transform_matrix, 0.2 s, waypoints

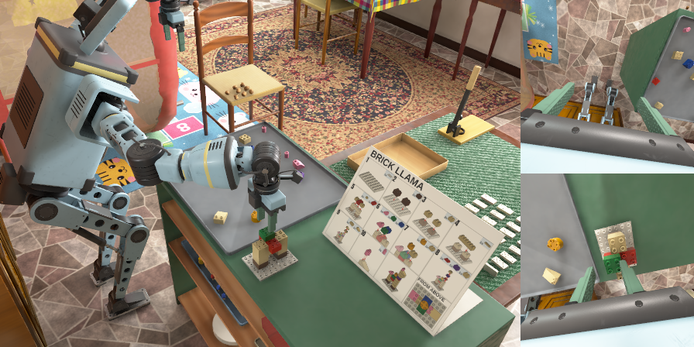R 303 -792 129, 1 0 -100, -1 -100 0, 43. L 432 17 317, 0 0 -100, 0 -100 0, 110. Base. Camera -220 -1573 1036, 43 66 -62, 84 -54 0
right matrix: 1.000 -0.006 0.010 0.303 -0.006 -1.000 0.004 -0.792 0.010 -0.004 -1.000 0.129; gripper: 0.043
left matrix: 1.000 0.000 0.000 0.432 0.000 -1.000 0.000 0.017 0.000 0.000 -1.000 0.317; gripper: 0.110
base: 0.000 0.000 0.000

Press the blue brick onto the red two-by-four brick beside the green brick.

right matrix: 0.999 -0.040 0.030 0.322 -0.040 -0.999 0.001 -0.751 0.029 -0.002 -1.000 0.135
left matrix: 1.000 0.000 0.000 0.432 0.000 -1.000 -0.001 0.017 0.000 0.001 -1.000 0.317
